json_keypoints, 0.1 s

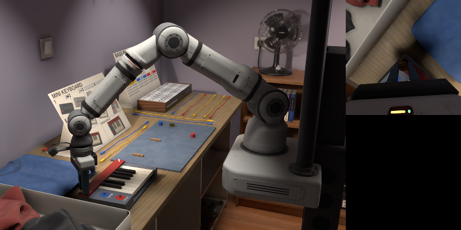R 586 329 64, 0 0 -100, 72 -69 0, 24. Base. Camera -66 1389 718, 30 -90 -32, -95 -32 0
{"arm": {"points": [585.7, 328.5, 184.2, 569.7, 343.9, 64.2, 601.7, 313.5, 64.2]}, "base": [0.0, 0.0, 0.000]}

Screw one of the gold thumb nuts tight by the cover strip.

{"arm": {"points": [585.7, 328.7, 185.0, 578.6, 335.9, 65.0, 592.8, 321.7, 65.0]}, "base": [0.2, 0.0, 0.000]}
